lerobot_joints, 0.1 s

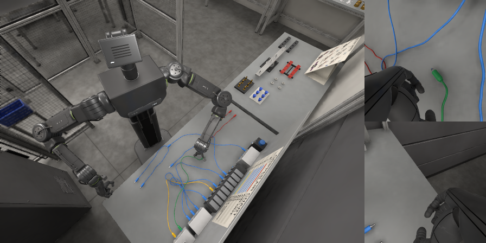R joints -45 59 19 124 47 -52 76, 344 -362 136, 3 52 -85, 72 -60 -34, 10, tips 14 23 90, 15 55 92, 6 36 63, -8 34 55, -18 33 50. L joints 61 44 -101 98 62 -74 150, 418 186 50, -9 -47 -88, -2 -88 47, 19, tips 14 -17 90, 14 -62 92, 5 -36 63, -8 -34 56, -18 -33 50. Torso joints 932. Base. Camera 623 -96 1160, -38 26 -89, 53 85 2
{"right_j1.pos": -44.9, "right_j2.pos": 59.0, "right_j3.pos": 18.9, "right_j4.pos": 124.0, "right_j5.pos": 47.0, "right_j6.pos": -52.4, "right_j7.pos": 75.7, "right_grip.pos": 12, "right_thumb_x.pos": 14.4, "right_thumb_y.pos": 23.3, "right_thumb_z.pos": 90.3, "right_index_x.pos": 14.8, "right_index_y.pos": 55.4, "right_index_z.pos": 91.9, "right_middle_x.pos": 5.5, "right_middle_y.pos": 36.3, "right_middle_z.pos": 62.7, "right_ring_x.pos": -8.4, "right_ring_y.pos": 33.7, "right_ring_z.pos": 55.5, "right_little_x.pos": -18.2, "right_little_y.pos": 32.6, "right_little_z.pos": 50.2, "left_j1.pos": 61.4, "left_j2.pos": 43.7, "left_j3.pos": -101.0, "left_j4.pos": 98.5, "left_j5.pos": 61.7, "left_j6.pos": -73.6, "left_j7.pos": 149.8, "left_grip.pos": 24, "left_thumb_x.pos": 13.7, "left_thumb_y.pos": -17.3, "left_thumb_z.pos": 90.3, "left_index_x.pos": 13.7, "left_index_y.pos": -62.1, "left_index_z.pos": 92.0, "left_middle_x.pos": 5.4, "left_middle_y.pos": -36.5, "left_middle_z.pos": 62.5, "left_ring_x.pos": -8.2, "left_ring_y.pos": -33.9, "left_ring_z.pos": 55.6, "left_little_x.pos": -18.0, "left_little_y.pos": -32.8, "left_little_z.pos": 49.9, "t1.pos": 932.2, "forward.pos": 0.0, "left.pos": 0.0, "turn_left.pos": 0.0}

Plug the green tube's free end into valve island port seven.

{"right_j1.pos": -45.0, "right_j2.pos": 59.0, "right_j3.pos": 19.0, "right_j4.pos": 124.0, "right_j5.pos": 47.0, "right_j6.pos": -52.4, "right_j7.pos": 75.7, "right_grip.pos": 13, "right_thumb_x.pos": 14.4, "right_thumb_y.pos": 24.0, "right_thumb_z.pos": 90.3, "right_index_x.pos": 14.6, "right_index_y.pos": 55.3, "right_index_z.pos": 92.1, "right_middle_x.pos": 5.5, "right_middle_y.pos": 36.4, "right_middle_z.pos": 62.0, "right_ring_x.pos": -8.4, "right_ring_y.pos": 34.1, "right_ring_z.pos": 55.4, "right_little_x.pos": -18.1, "right_little_y.pos": 32.6, "right_little_z.pos": 50.2, "left_j1.pos": 64.2, "left_j2.pos": 44.7, "left_j3.pos": -102.7, "left_j4.pos": 100.2, "left_j5.pos": 63.6, "left_j6.pos": -73.9, "left_j7.pos": 150.1, "left_grip.pos": 25, "left_thumb_x.pos": 13.8, "left_thumb_y.pos": -17.2, "left_thumb_z.pos": 90.2, "left_index_x.pos": 13.7, "left_index_y.pos": -62.2, "left_index_z.pos": 92.0, "left_middle_x.pos": 4.7, "left_middle_y.pos": -36.6, "left_middle_z.pos": 62.7, "left_ring_x.pos": -8.2, "left_ring_y.pos": -34.2, "left_ring_z.pos": 55.9, "left_little_x.pos": -17.7, "left_little_y.pos": -32.9, "left_little_z.pos": 49.6, "t1.pos": 931.9, "forward.pos": 0.1, "left.pos": 0.0, "turn_left.pos": 0.0}
